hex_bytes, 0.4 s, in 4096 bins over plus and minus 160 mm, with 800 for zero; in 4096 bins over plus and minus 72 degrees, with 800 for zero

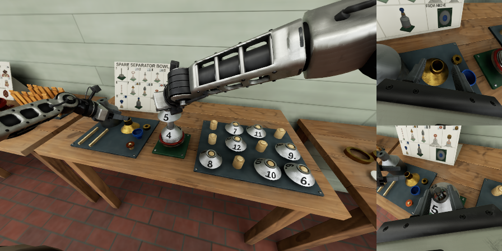R -74 240 412, -29 64 71, 92 0 39, 37. L -328 353 511, 50 65 57, 76 -1 -65, 60. Camera 444, 0 63 78, 100 0 0

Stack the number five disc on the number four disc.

6947FB933800800800BF3800800800800800800757
